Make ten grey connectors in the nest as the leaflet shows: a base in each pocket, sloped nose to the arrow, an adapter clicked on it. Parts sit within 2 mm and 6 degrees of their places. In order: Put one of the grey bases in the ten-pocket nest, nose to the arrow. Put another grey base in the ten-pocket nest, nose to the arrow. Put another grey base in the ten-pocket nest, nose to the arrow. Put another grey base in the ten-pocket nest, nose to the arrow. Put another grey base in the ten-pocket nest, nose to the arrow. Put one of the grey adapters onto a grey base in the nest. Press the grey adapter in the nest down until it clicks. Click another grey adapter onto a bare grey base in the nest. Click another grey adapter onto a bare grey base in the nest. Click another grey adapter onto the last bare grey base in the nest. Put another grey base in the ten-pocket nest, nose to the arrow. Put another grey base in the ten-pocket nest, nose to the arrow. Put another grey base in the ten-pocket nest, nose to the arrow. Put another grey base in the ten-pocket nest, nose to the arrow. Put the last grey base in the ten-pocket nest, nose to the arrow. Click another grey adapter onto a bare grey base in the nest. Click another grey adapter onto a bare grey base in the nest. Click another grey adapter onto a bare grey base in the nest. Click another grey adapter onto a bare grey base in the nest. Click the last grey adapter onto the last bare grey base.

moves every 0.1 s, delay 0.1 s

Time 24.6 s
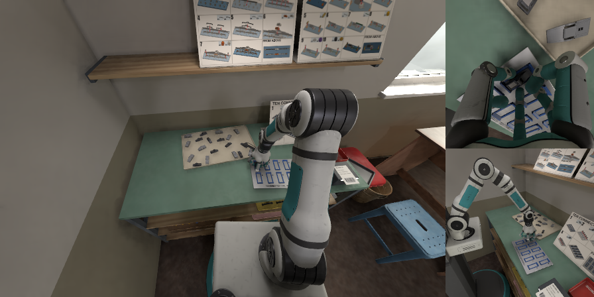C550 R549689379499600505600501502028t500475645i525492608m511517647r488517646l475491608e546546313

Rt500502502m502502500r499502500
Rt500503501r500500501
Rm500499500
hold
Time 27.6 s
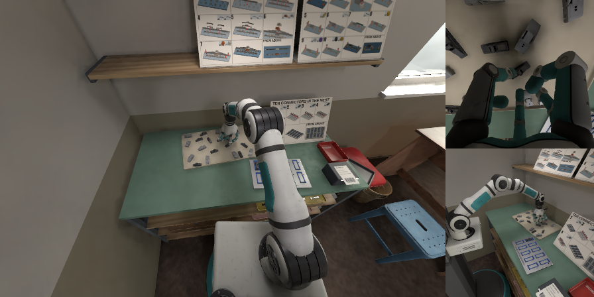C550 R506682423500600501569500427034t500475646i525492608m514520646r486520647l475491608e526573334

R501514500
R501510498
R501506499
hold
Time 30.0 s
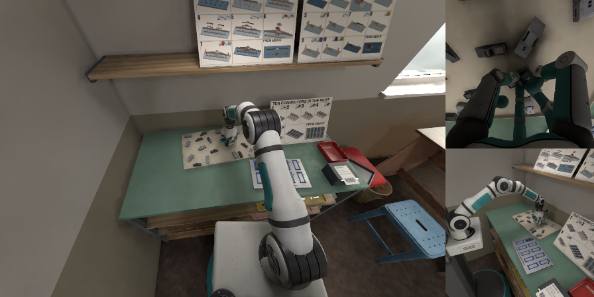C550 R506688423500600500569500427012t500485647i525492608m507511646r492511646l475491608e526575335

R524482481500490500500
R533489474500486500500
R540494470500483500500
R544497467500480500500
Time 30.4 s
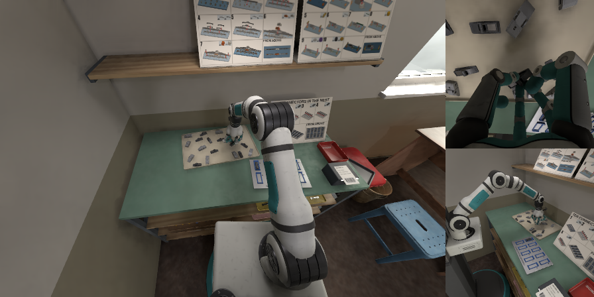C550 R514680417500600501577501436012t500485647i525492608m507511646r492511646l475491608e531564329

R545499466500478500500
R545499466500478500500
R545499466500478499500
R545499466500479499500
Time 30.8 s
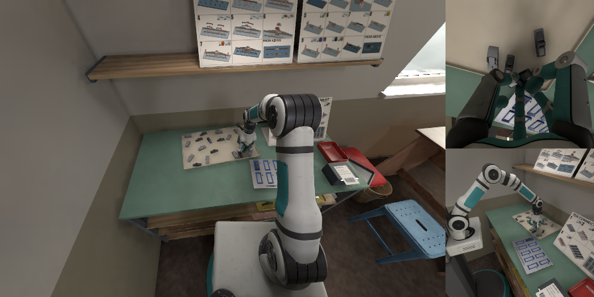C550 R534680402499600501594501466012t500485647i525492608m507511646r492511646l475491608e539554321

R543500467499481500500
R540501470499484500500
R535503474500488499500
R529504477500492499500
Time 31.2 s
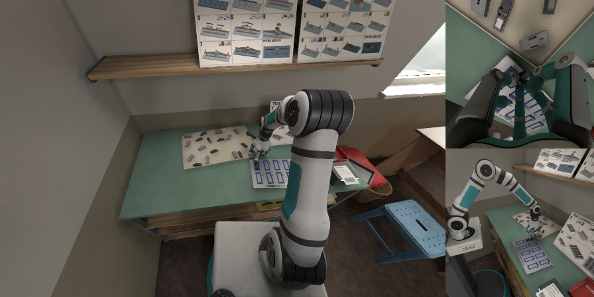C550 R552680389499600501600501493012t500485647i525492608m507511646r492511646l475491608e547547314

R523506481
R518507486500499500500
R512506491
R508505494
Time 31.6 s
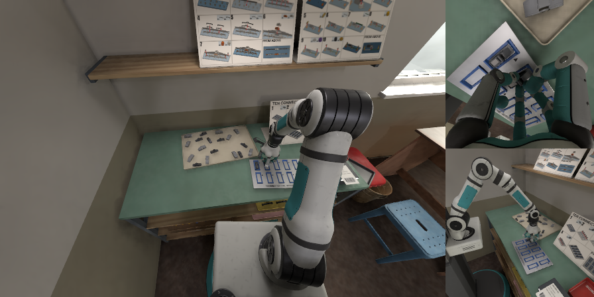C550 R563683381499600501600501501012t500485647i525492608m507511646r492511646l475491608e551546311

hold
R501500498
hold
hold
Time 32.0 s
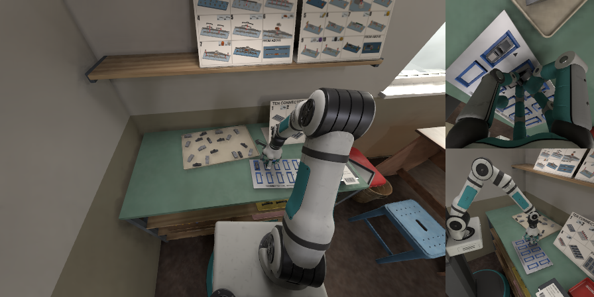C550 R564684379499600501600501501012t500485647i525492608m507511646r492511646l475491608e552546311

R501503500498499498500
R501506500496498497500
R500507501496498498500
R500507500497498499500
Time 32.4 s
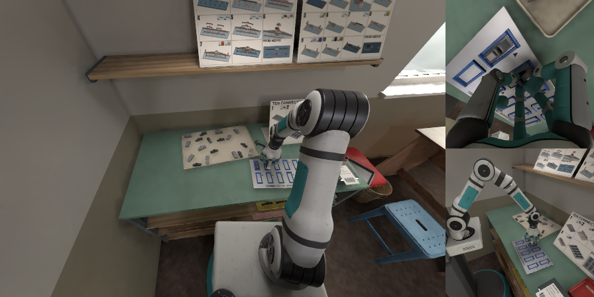C550 R565686380502600497600498503012t500485647i525492608m507511646r492511646l475491608e552547313

R500505499
R500504499
R500503499
hold
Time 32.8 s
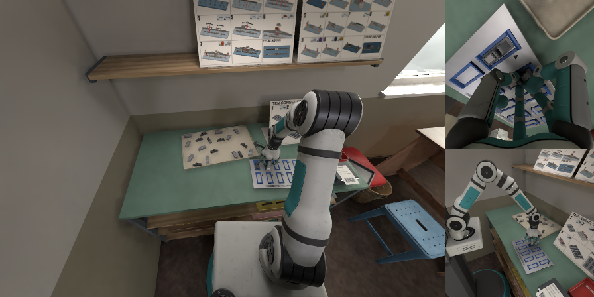C550 R564689380503600495600497504012t500485647i525492608m507511646r492511646l475491608e552549316

hold
Rt500491500m505507500r495507500
Rt500488498
Rt500489497m505507500
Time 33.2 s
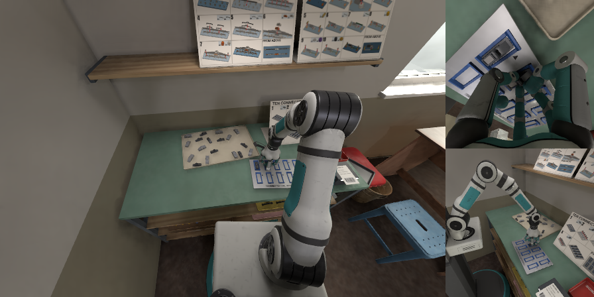C550 R564689380503600495600497504017t500482646i525492608m509513646r491513646l475491608e552550316

Rt500492500m506508500r494508500
Rt500499502m503504501r497504500
Rt500502502m502502501
Rm500499501r500500501
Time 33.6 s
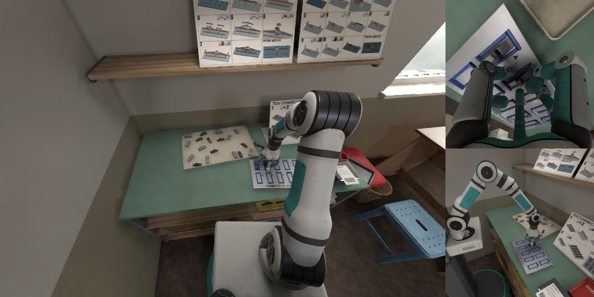C550 R564689380503600495600497504036t500473646i525492608m514521646r486520646l475491608e552550316

hold
hold
R501491499
R500483500500499500500
R494479501500495500500
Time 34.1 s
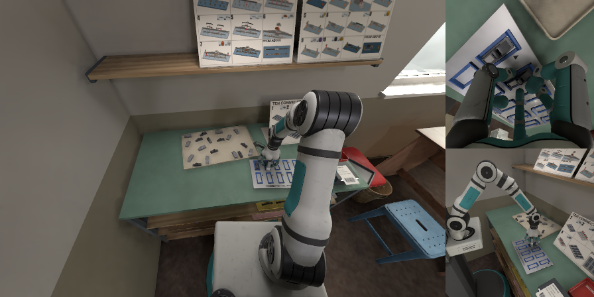C550 R565688379503600495600497504033t500475646i525492608m514520647r486520647l475491608e552549315

R487481504500490501500
R476487508500483501500
R466493511500477501500
R458497514500470502500
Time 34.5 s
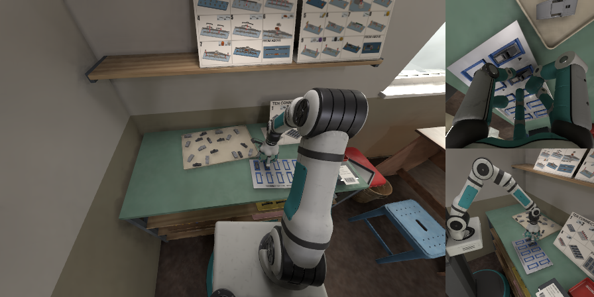C550 R559680382503600496598498519033t500475646i525492608m514520647r486520647l475491608e549546312

R455498516500466502500
R453499516500464502500
R453499516500463502500
R453499516500463502500
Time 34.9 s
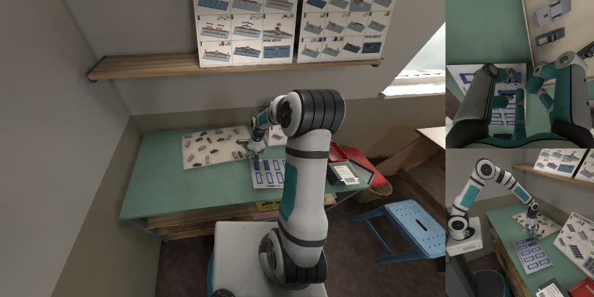C550 R540680388503600497578500563033t500475646i525492608m514520647r486520647l475491608e541548315

R454499515500463502500
R454499515501463502500
R453499516501463502500
R453499516501463502500
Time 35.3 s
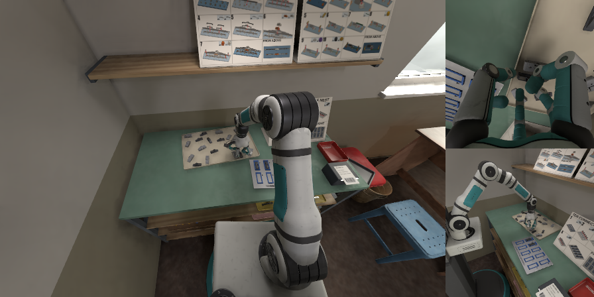C550 R519680395502600498533501594033t500475646i525492608m514520647r486520647l475491608e532552319

R454499516501464502500
R457500515501469502500
R460500513501474501500
R465501512501480501500
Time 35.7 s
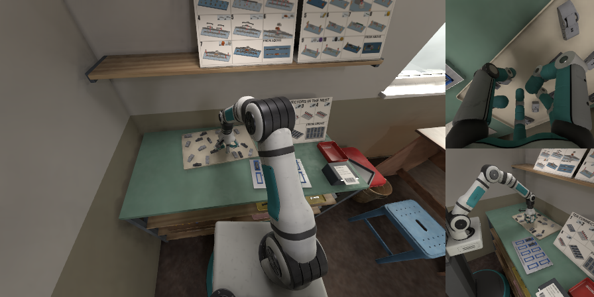C550 R501679402501600500486501599033t500475646i525492608m514520647r486520647l475491608e524558323

R470501510500486501500
R476503508500493501500
R482503506
R487503504501500500500
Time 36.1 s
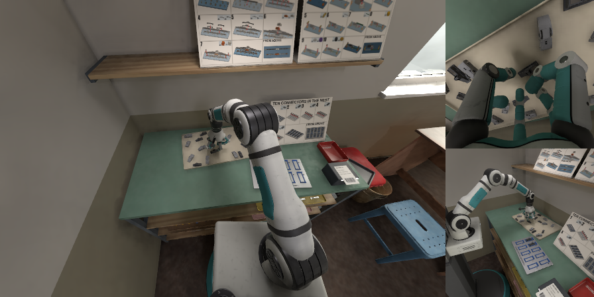C550 R486681407500600500460500592033t500475646i525492608m514520647r486520647l475491608e517565326

R492502502
hold
hold
hold
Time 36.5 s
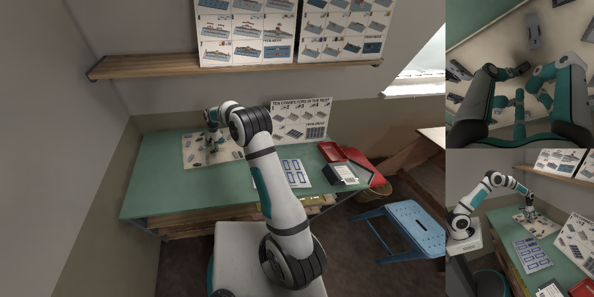C550 R481682409500600500460500592033t500475646i525492608m514520647r486520647l475491608e515567327

R500507499
R499516500
R500518500
R500514499
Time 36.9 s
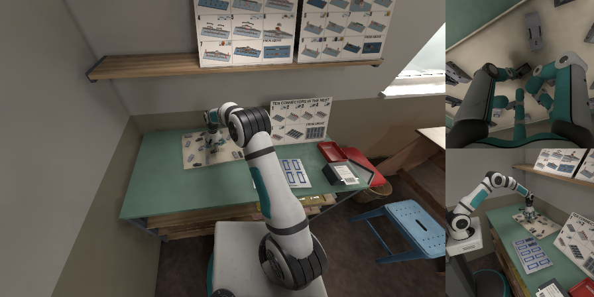C550 R481686409500600500460500592033t500475646i525492608m514520647r486520647l475491608e514569329

R501510498
R501506499
hold
hold
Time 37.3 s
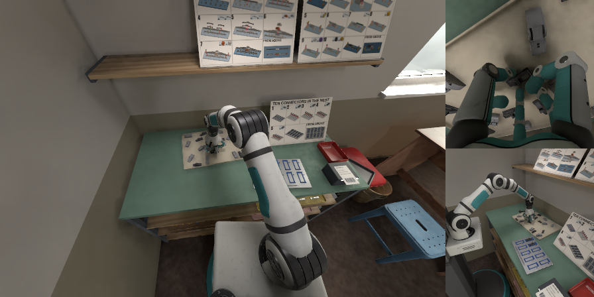C550 R481691409500600500460500592033t500475646i525492608m514520647r486520647l475491608e514572330

hold
Rt500511500m495493500r505493500
hold
Rt500509500m495493500r505492499
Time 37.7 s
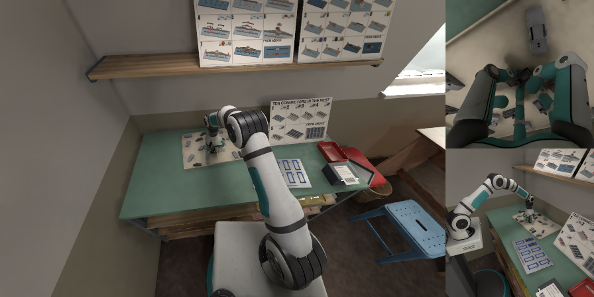C550 R481691409500600500460500592026t500480647i525492608m512517647r488518647l475491608e514572330

hold
Rm498497499r502496499
Rt500502500m497496498r503495499
Rt500503499m496494498r504494498
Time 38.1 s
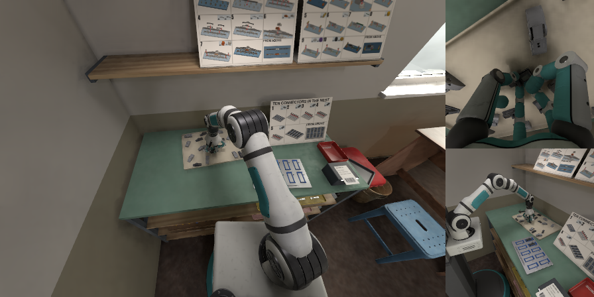C550 R481691409500600500460500592016t500485647i525492608m509513647r491513647l475491608e514572330

Rt500505499m496493497r505493497
Rt500506497m496493497
Rt500507496m497494496r504494496
Rt500508495r503495495
hold
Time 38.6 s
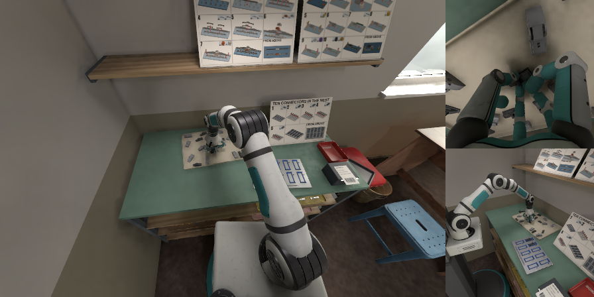C550 R481691409500600500460500592012t500485647i525492608m508511647r493511647l475491608e514572330

R501498499
R501490499
R502480499
R509475496500497500500
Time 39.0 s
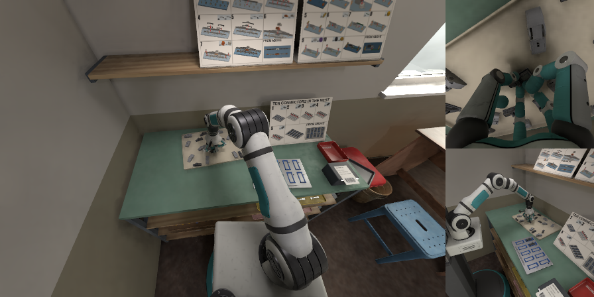C550 R481689409500600500460500592012t500485647i525492608m508511646r493511645l475491608e514571329

R518476493500493500500
R531483490500490500500
R542489488500486500500
R551494485499482500500
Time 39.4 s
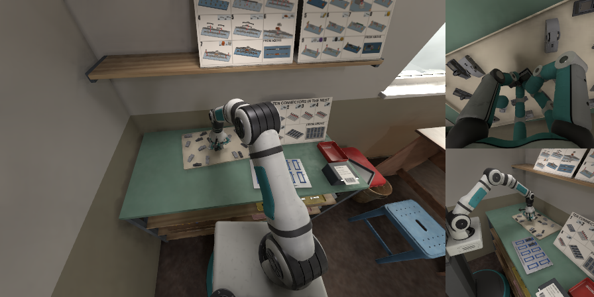C550 R491680406500600501450500587012t500485647i525492608m508511646r493511645l475491608e519563325

R555497483500479500500
R557499482500478500500
R557499482500478500500
R556499482500477500500
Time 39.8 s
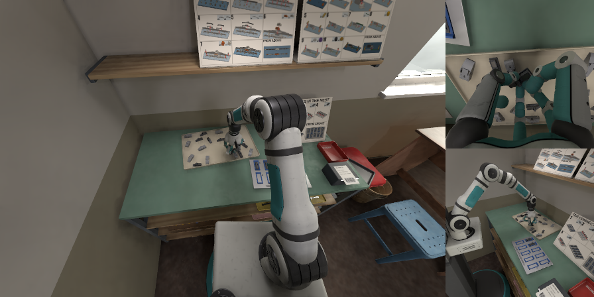C550 R514680399499600501426499567012t500485647i525492608m508511646r493511645l475491608e529555321

R556499482500477499500
R557499482500477499500
R557499482500477499500
R557499482500478500500
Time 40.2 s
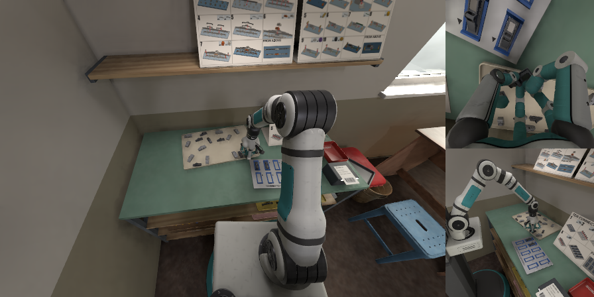C550 R538680392499600501408499538012t500485647i525492608m508511646r493511645l475491608e540549316

R556500482500478500500
R553500483500480499500
R549501485500484499500
R543502487500488499500
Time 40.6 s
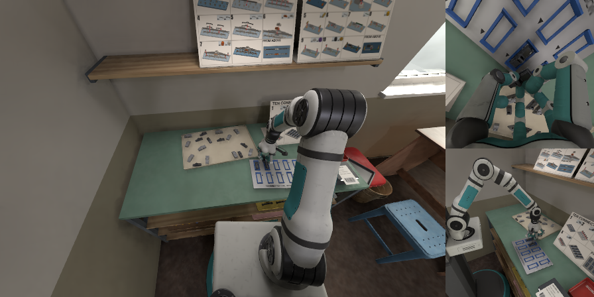C550 R561680385499600501400499509012t500485647i525492608m508511646r493511645l475491608e550546313

R537504489500492499500
R528506490500495499500
R522507492
R515507494500500500500
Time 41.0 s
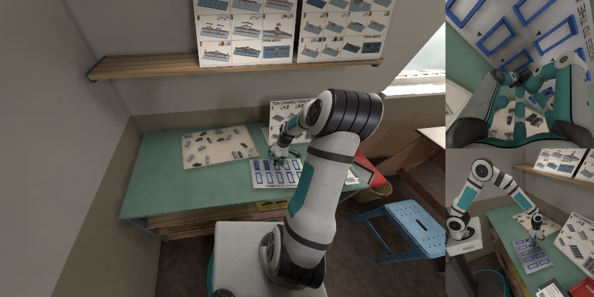C550 R575682381499600501400499498012t500485647i525492608m508511646r493511645l475491608e556547312

R510505496
hold
R501500499
hold
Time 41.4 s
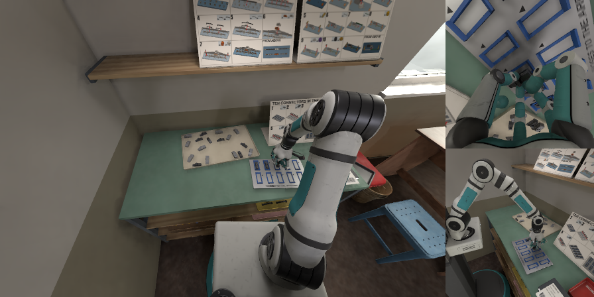C550 R579684380499600501400499498012t500485647i525492608m508511646r493511645l475491608e559548312

hold
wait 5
R499503499498501498500
R499506500497501497500
R500507500497501497500
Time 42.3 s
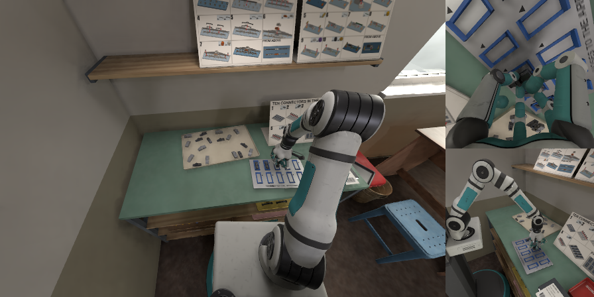C550 R579685380500600499400500499012t500485647i525492608m508511646r493511645l475491608e558548313

R501507500498500498500
R500506499499500499500
R500504499
R500502499
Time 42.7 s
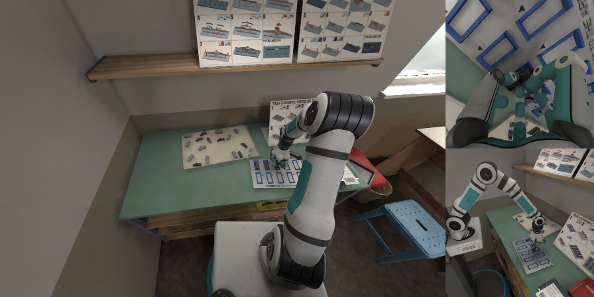C550 R579688380503600496400503499012t500485647i525492608m508511646r493511645l475491608e558550316

R500501499
hold
R500500499
hold
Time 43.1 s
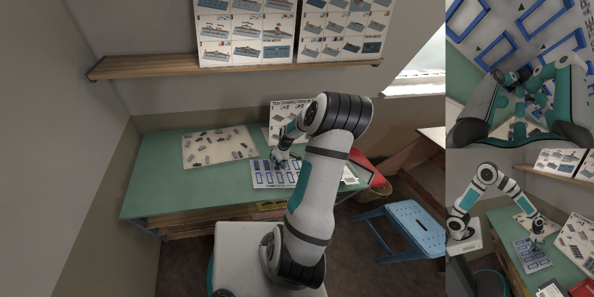C550 R579689380503600496400503499012t500485647i525492608m508511646r493511645l475491608e558551316

hold
Rt500487499m505507500r495507500
Rt500489498
Rt500489497m505507500r495507500
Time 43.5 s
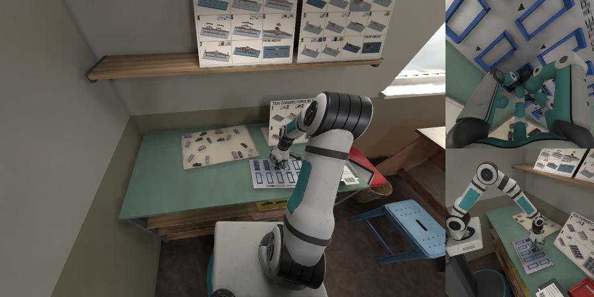C550 R579689380503600496400503499014t500483647i525492608m508511646r493512645l475491608e558551316

Rt500494500m506508500r494508500
Rt500499501m503504500r496504501
Rt500502502m502502501r498502501
Rm500500501
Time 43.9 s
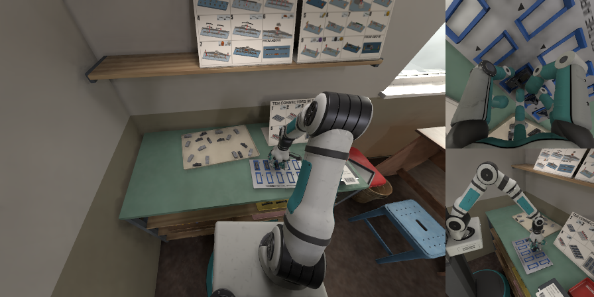C550 R579689380503600496400503499036t500472645i525492608m514520646r486520645l475491608e558551316

Rr500499501
Rt500501500
hold
hold
R501490499
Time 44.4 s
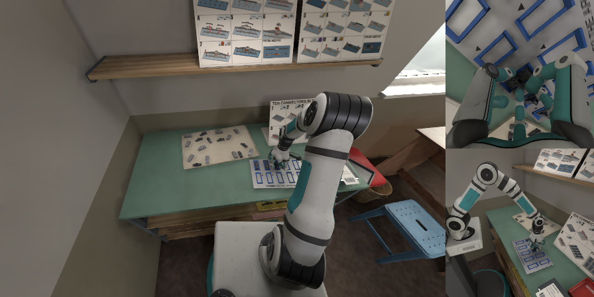C550 R579689380503600496400503499034t500475646i525492608m514520647r485520647l475491608e558551316

R500481500500499500500
R494478505500496500500
R486481511500493501500
R477487520500488501500
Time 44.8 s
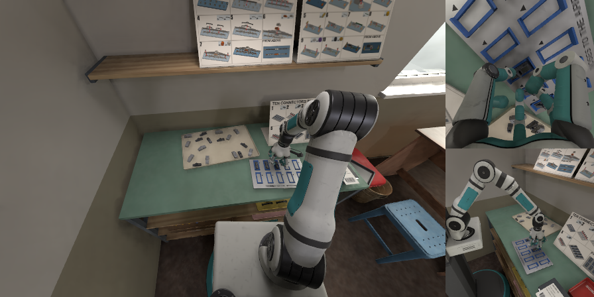C550 R577682381504600496400503495034t500475646i525492608m514520647r485520647l475491608e557548314

R470493528501484501500
R464497533501479502500
R461499536501475502500
R459499537501473502500
